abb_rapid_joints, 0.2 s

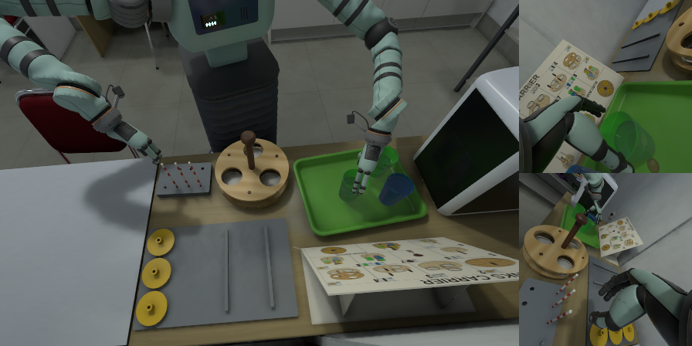R joints 61 108 -79 134 91 -28 12, 362 -311 232, 0 0 -100, 77 64 0, 28, tips 13 20 104, 20 60 105, 6 60 105. L joints 43 49 -42 85 79 -59 13, 561 222 119, 0 0 -100, -80 59 0, 81, tips 12 10 103, 18 -89 104, 4 -90 105. Torso joints 276. Base. Camera 829 -149 756, -51 14 -85, 33 94 -4
T_ROB_R: MoveAbsJ [60.9,107.6,-79.1,133.6,90.8,-28.1,12.0], vmax, fine, tool0;
T_ROB_R: g_MoveTo 27.6;
T_ROB_R: Set_thumb [12.9,19.6,104.3];
T_ROB_R: Set_index [19.7,59.7,105.3];
T_ROB_R: Set_middle [5.5,60.0,105.2];
T_ROB_L: MoveAbsJ [43.5,49.3,-42.1,85.2,78.8,-59.1,12.5], vmax, fine, tool0;
T_ROB_L: g_MoveTo 80.6;
T_ROB_L: Set_thumb [12.3,10.2,103.3];
T_ROB_L: Set_index [17.9,-88.8,104.4];
T_ROB_L: Set_middle [3.7,-89.6,105.1];
Set_torso [275.7];
Set_base [0.0,0.0,0.0];

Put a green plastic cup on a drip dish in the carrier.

T_ROB_R: MoveAbsJ [60.9,107.6,-79.2,133.6,90.7,-28.1,12.0], vmax, fine, tool0;
T_ROB_R: g_MoveTo 27.9;
T_ROB_R: Set_thumb [13.1,19.4,104.4];
T_ROB_R: Set_index [19.7,59.9,105.4];
T_ROB_R: Set_middle [5.5,60.2,105.3];
T_ROB_L: MoveAbsJ [42.7,47.6,-42.5,82.3,78.5,-57.1,9.9], vmax, fine, tool0;
T_ROB_L: Set_thumb [12.4,10.4,103.6];
T_ROB_L: Set_index [17.8,-89.5,104.3];
T_ROB_L: Set_middle [3.7,-89.8,105.0];
